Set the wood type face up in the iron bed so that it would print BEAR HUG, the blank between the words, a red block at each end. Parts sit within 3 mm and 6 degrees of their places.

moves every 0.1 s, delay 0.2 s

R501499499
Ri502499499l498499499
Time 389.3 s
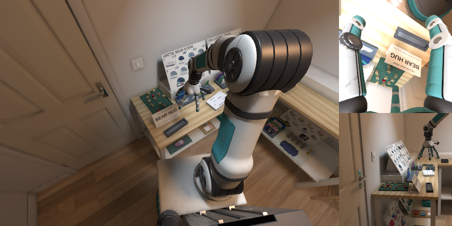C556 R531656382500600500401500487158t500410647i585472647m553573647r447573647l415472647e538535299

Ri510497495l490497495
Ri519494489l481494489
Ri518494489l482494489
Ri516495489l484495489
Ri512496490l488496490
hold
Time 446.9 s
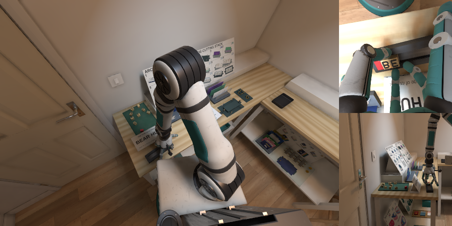C556 R491712327500600500415500552039t500473647i602467638m515521647r483523647l393465634e505550311

Ri505498496l496499497
R501498499i505498495
R501496499
R501493499i502499498
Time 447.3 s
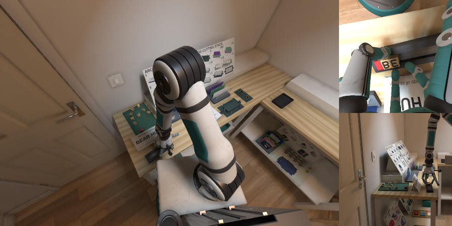C556 R491712327500600500415500552042t500471647i610464632m517523647r483524647l387464630e505550311

R501490499i504499496
R501488499i504499496
R498481503501502500500
R494470510501506500500i503499497
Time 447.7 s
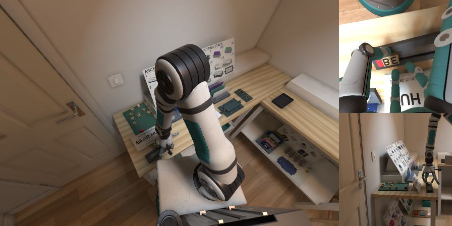C556 R491709327500600500415500552042t500471647i611464631m517523647r483524647l387464629e506548310

R488461518501511500500
R484457525501515500500
R479459532502519500500
R474464539502521500500
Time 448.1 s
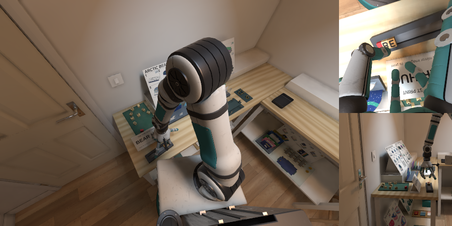C556 R487695333500600501422499562042t500471647i611464630m517523647r483524647l387464629e513541302

R470474544502523500500
R468486549502525499500
R467498551502525499500
R466508552503525499500
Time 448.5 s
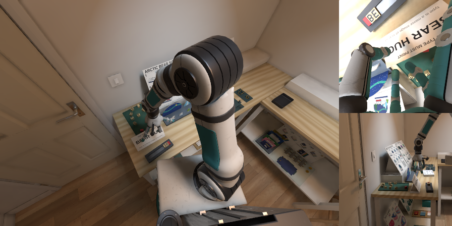C556 R475682351501600504446497584042t500471647i612464630m517523647r483524647l387464629e515538299

R467516552503525499500
R468522550503525499500
R470527549503523499500
R472530548502521499500
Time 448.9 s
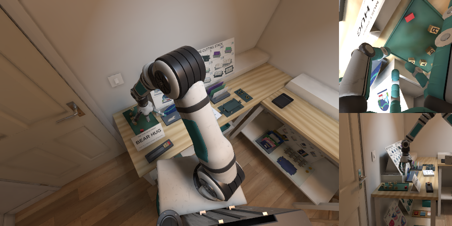C556 R461687373505600506480495598042t500471647i612464630m517523647r483524647l387464629e505550312

R474531547502518499500
R476530545502515499500
R481527539502512500500
R487522532502508500500
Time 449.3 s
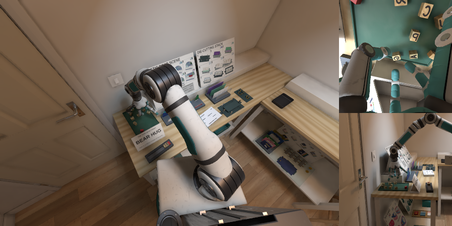C556 R449699394510599505510494599042t500471647i612464630m517523647r483524647l387464629e494571326

R493514522
R498506509501501500500
R500500501
hold
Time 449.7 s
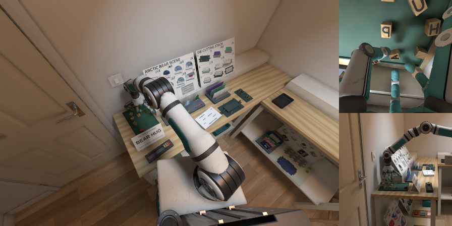C556 R443708406511599506520492598042t500471647i612464630m517523647r483524647l387464629e490590334

hold
R501507499t500504500i501500499m498497500r502497500
R501515499t500504499m499498499r502498499l501500500
R501515499t500505498i498501502m498497499r503497499l503501503
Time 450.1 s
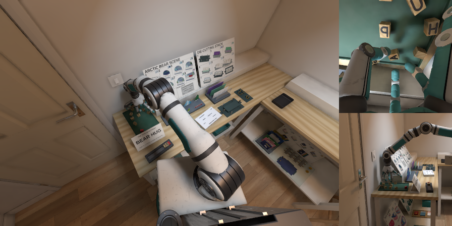C556 R443708406511599506520492598042t500471647i612464630m517523647r483524647l387464629e489591334

R500509499t500501500i501499498m499498500r502498500l500500499
R500503499t500502499i501499499m499499499r501498499l498499498
R501501499t500499501i503499497m500500501r500500501
Rr500499500l496498496
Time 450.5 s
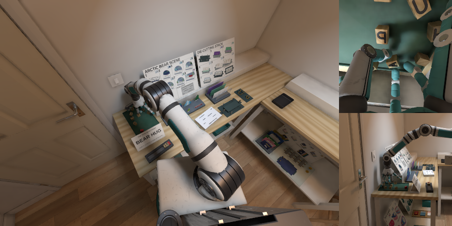C556 R443714406511599506520492598035t500476646i610464632m515521646r485521646l390465632e489595335

Rm500500501r500500501l497499497
Rt500501500r501499500
Rt500505500m497496500r503496500
Rt500508500m495494500r505494500
Rt500505500m494492500r503496500
Rt500505500m496495500r503495500
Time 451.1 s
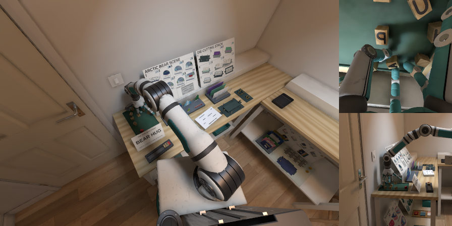C556 R443714406511599506520492598032t500477647i611464631m515520647r486519647l389464631e489596335

Rt500501499m499499499r501499499
Rt500504498i501500499m498497498r503496498l500500499
Rt500504498i498501501r503496498l502501502
R501498499t500504499i497501503l503501503
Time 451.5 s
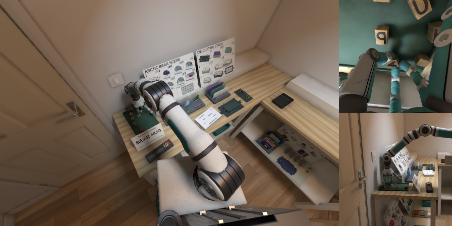C556 R443714406511599506520492598019t500483647i611464631m510513647r490514647l389464631e489596335

R501493499i497501502l502501502
R501488499i499500501l502500502
R501482499
R501478497i497501502
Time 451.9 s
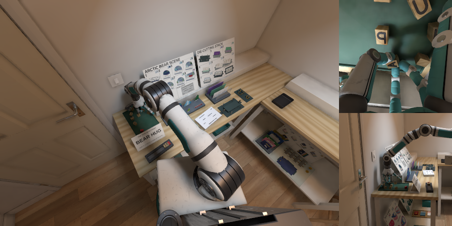C556 R443713406511599506520492598016t500484646i606466635m509512646r490514647l392465634e489595335

R501479485500496501500i499500501l501500501
R501485471500491500500
R500492458500487500500i499500501l501501501
R500499452500486500500i500501500
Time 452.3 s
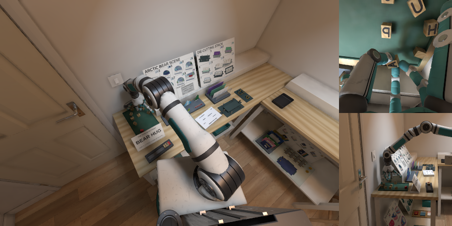C556 R443706404511599506518492598016t500485646i604466637m509512646r490514647l394465635e490587332

R500505455500486500500
R500510464500488500500
R501513479
R501512492499498500500
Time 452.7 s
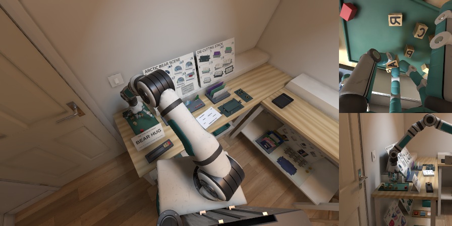C556 R442705386509599509498491600016t500485646i603467638m509512646r490514647l395466636e489575324

R501507499i503498497m498500500r502496498
R501502500
hold
hold
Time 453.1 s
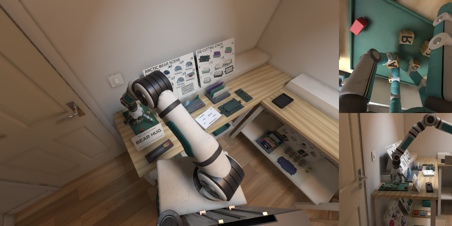C556 R442710380509599509492492599016t500485646i602468639m509512646r490514647l395466636e487575323

R501503499
R501508500
R501509500
R501506499
